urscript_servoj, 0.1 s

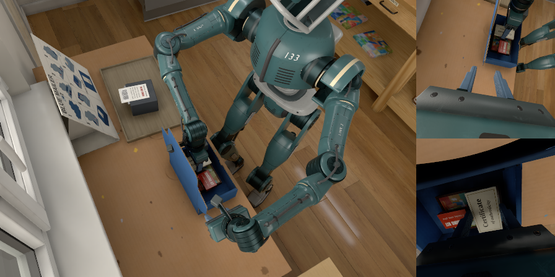R joints 89 11 -110 83 92 -70 87, 460 -5 52, -1 1 -100, -26 -97 -1, 60. L joints 86 30 -73 39 112 -99 -92, 597 228 219, -14 -57 -81, -97 25 -1, 40. Torso joints 401. Base. Camera 880 406 1156, -40 -35 -85, -72 69 6
servoj([1.5491, 0.1918, -1.9171, 1.4541, 1.6039, -1.2148, 1.5177]) # right
rq_move(116) # right
servoj([1.4943, 0.5252, -1.2789, 0.6870, 1.9612, -1.7203, -1.6036]) # left
rq_move(163) # left
set_torso([0.401])
set_base([0.000, 0.000, 0.0000])

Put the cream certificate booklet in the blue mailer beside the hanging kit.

servoj([1.5174, 0.1831, -1.9284, 1.4315, 1.5818, -1.1945, 1.5133]) # right
rq_move(81) # right
